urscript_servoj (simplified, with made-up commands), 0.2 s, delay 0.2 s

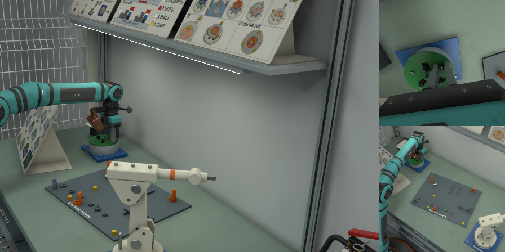R joints 5 20 78 0 82 -166, 858 -65 78, 0 0 -100, -32 -95 0, 15. Base. Camera -455 -1405 797, 78 54 -33, 58 -81 4
servoj([0.0822, 0.3492, 1.3536, 0.0027, 1.4303, -2.9014])
rq_move(221)
set_base([0.000, 0.000, 0.0000])

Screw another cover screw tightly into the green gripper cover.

servoj([0.0808, 0.3501, 1.3528, -0.0006, 1.4316, -2.0044])
rq_move(255)
set_base([0.000, 0.000, 0.0001])
